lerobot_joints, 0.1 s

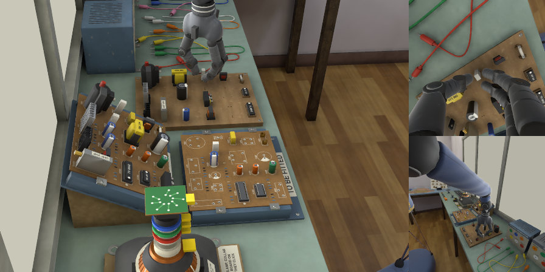R joints 109 37 -125 97 -65 12 -12, 809 -275 809, 0 0 -100, -94 35 0, 18, tips 0 -20 176, 15 20 178, -15 20 178. Torso joints 603. Base. Camera 623 946 1591, 11 -76 -64, -99 -16 3
{"j1.pos": 108.7, "j2.pos": 36.9, "j3.pos": -125.0, "j4.pos": 96.7, "j5.pos": -65.1, "j6.pos": 11.8, "j7.pos": -12.0, "grip.pos": 12, "thumb_x.pos": 0.0, "thumb_y.pos": -19.9, "thumb_z.pos": 176.0, "index_x.pos": 15.2, "index_y.pos": 20.3, "index_z.pos": 177.8, "middle_x.pos": -15.2, "middle_y.pos": 20.3, "middle_z.pos": 177.6, "t1.pos": 603.0, "forward.pos": 0.0, "left.pos": 0.0, "turn_left.pos": 0.0}

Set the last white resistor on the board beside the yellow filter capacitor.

{"j1.pos": 108.6, "j2.pos": 37.0, "j3.pos": -125.0, "j4.pos": 96.7, "j5.pos": -65.0, "j6.pos": 11.7, "j7.pos": -12.0, "grip.pos": 12, "thumb_x.pos": 0.0, "thumb_y.pos": -20.9, "thumb_z.pos": 176.0, "index_x.pos": 15.2, "index_y.pos": 19.1, "index_z.pos": 177.8, "middle_x.pos": -15.2, "middle_y.pos": 20.2, "middle_z.pos": 177.8, "t1.pos": 603.1, "forward.pos": 0.0, "left.pos": 0.1, "turn_left.pos": 0.0}
